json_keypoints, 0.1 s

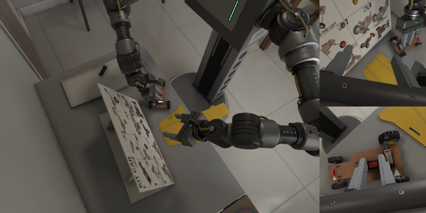R 433 52 45, -44 32 -84, 60 80 -1, 22. L 539 251 235, 24 -67 -71, -94 -34 0, 74. Base. Camera 801 436 1032, -31 -31 -90, -79 61 6
{"right": {"points": [485.3, 12.7, 145.2, 420.0, 34.8, 44.9, 445.2, 68.3, 44.6]}, "left": {"points": [510.3, 331.4, 319.6, 495.1, 235.5, 234.9, 583.3, 267.4, 234.8]}, "base": [0.0, 0.0, 0.000]}

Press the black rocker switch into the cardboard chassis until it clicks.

{"right": {"points": [485.4, 12.7, 146.5, 420.0, 34.9, 46.1, 445.3, 68.4, 45.9]}, "left": {"points": [510.3, 331.4, 319.5, 495.1, 235.4, 234.9, 583.3, 267.4, 234.8]}, "base": [-0.1, 0.0, 0.000]}
